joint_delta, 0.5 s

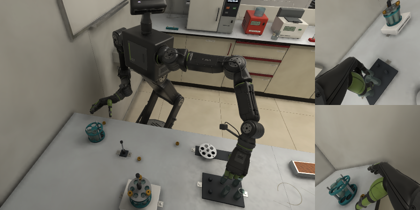R joints -5 9 -53 115 -67 -65 136, 413 -5 57, 79 48 -37, 56 -81 16, 96, tips 15 -12 123, 21 106 124, 4 106 125, -13 107 122, -28 104 102. L joints 55 109 -87 71 142 -37 -51, 262 733 101, 0 1 -100, -98 -20 -1, 10, tips 15 -28 124, 16 -63 125, 6 -44 71, -10 -40 63, -21 -39 57. Torso joints 450. Base. Camera 726 740 824, -54 -49 -69, -68 73 1

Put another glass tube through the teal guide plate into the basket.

L445573656583418426606490t500495499i500506499m500500496r500500496l500499497 B500500500
